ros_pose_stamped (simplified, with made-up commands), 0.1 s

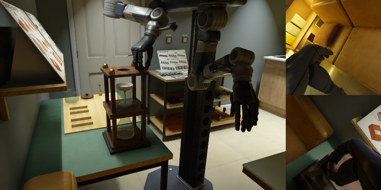R 389 129 383, 0 1 -100, 98 22 0, 18, tips 14 30 124, 23 62 125, 6 63 125, -10 42 56, -22 42 51. L 224 482 237, 0 0 -100, -70 -72 0, 96, tips 15 12 123, 21 -106 124, 4 -106 125, -13 -107 122, -28 -104 102. Base. Camera 853 857 547, -51 -80 -32, -85 53 0
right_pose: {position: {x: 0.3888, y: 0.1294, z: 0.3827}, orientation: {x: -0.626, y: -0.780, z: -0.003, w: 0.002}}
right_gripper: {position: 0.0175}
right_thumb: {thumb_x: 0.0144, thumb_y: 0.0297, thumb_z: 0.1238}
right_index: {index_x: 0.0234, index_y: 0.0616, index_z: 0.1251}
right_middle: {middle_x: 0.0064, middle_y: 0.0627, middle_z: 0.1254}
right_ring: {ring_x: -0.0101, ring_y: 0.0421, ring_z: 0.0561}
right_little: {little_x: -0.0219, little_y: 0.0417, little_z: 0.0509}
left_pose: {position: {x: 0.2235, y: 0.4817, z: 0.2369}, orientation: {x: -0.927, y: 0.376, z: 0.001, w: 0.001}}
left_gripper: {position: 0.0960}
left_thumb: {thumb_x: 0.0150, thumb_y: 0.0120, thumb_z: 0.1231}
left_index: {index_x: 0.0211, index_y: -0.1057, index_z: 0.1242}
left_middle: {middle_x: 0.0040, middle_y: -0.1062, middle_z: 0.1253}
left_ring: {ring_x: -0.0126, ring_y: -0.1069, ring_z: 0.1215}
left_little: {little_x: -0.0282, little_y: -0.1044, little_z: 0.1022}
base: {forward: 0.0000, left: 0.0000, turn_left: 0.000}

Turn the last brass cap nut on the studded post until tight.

right_pose: {position: {x: 0.3883, y: 0.1293, z: 0.3831}, orientation: {x: -0.777, y: -0.629, z: -0.003, w: -0.004}}
right_gripper: {position: 0.0027}
right_thumb: {thumb_x: 0.0180, thumb_y: 0.0507, thumb_z: 0.1168}
right_index: {index_x: 0.0215, index_y: 0.0504, index_z: 0.1212}
right_middle: {middle_x: 0.0059, middle_y: 0.0521, middle_z: 0.1210}
right_ring: {ring_x: -0.0105, ring_y: 0.0416, ring_z: 0.0567}
right_little: {little_x: -0.0212, little_y: 0.0408, little_z: 0.0516}
left_pose: {position: {x: 0.2233, y: 0.4819, z: 0.2365}, orientation: {x: -0.927, y: 0.376, z: 0.001, w: 0.001}}
base: {forward: 0.0001, left: 0.0001, turn_left: 0.000}
